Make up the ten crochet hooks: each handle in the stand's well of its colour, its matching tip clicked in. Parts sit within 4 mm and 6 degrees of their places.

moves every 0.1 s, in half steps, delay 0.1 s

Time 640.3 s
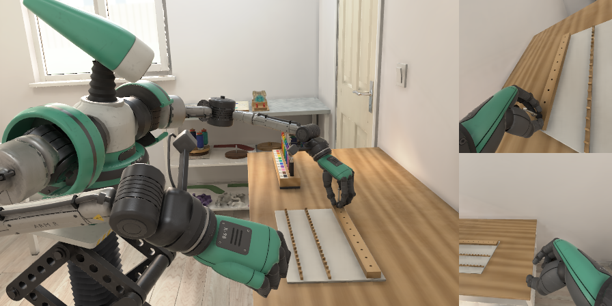C516 R507577376516580558597500474013t515527624i515567626m506544574r490541566l479539560e394554370 L572621527505600497431505572011t515466625i524440625m506440625r490460566l479461560e488563596

Lt500499500i500504500m501500500
Lt500496499i500501500m500502499
Lt501489496i499503498m500505497r500500498l500499498
Lt501483493i498506497m499508496r500500497l501500497
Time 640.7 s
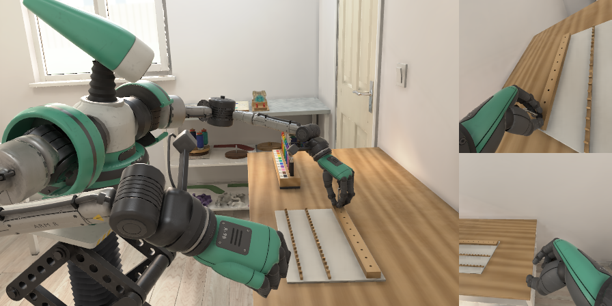C516 R507577376516580558597500474013t515527624i515567626m506544574r490541566l479539560e394554370 L572621527505600497431505572007t515464625i524442626m506442626r490460566l479461560e488563596

Lt501486495i499505498m500507497l501500497
L500494500t501488496r500500497l501499497
L500488500r500500497l501500497
L500472500t500489496m499507497l500500498
